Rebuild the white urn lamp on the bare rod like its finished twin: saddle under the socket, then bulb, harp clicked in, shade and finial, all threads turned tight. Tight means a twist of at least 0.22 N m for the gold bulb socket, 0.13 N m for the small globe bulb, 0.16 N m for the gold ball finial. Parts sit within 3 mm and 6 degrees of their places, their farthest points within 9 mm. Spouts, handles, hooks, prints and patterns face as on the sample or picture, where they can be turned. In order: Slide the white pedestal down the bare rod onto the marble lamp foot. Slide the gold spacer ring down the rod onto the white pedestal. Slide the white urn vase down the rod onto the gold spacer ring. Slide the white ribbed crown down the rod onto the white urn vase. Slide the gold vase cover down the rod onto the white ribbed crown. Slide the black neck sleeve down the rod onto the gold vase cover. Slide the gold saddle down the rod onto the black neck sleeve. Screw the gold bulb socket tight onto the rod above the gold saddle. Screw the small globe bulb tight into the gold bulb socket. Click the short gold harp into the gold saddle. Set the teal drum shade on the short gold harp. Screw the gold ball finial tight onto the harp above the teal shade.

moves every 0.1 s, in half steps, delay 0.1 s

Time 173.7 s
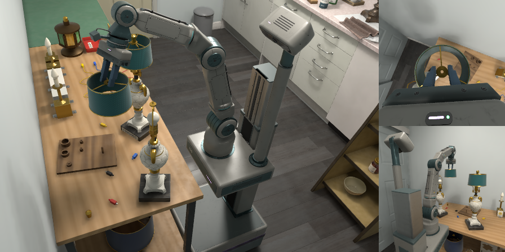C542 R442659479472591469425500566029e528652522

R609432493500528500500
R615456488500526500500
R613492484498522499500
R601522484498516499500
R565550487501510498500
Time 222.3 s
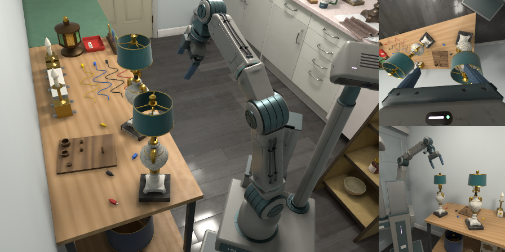C542 R503654501467593517522526406110e560638421

hold
hold
hold
hold
hold
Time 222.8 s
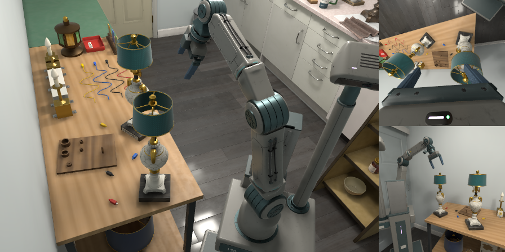C542 R503654501467593518522526406110e560638421

hold
hold
hold
hold
hold
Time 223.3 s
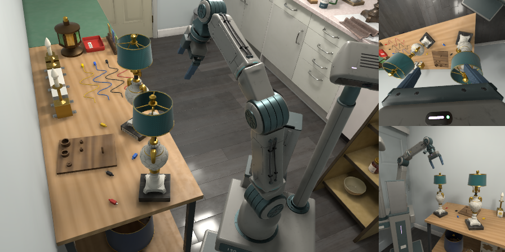C542 R503654501467593518522526406110e560638421

done
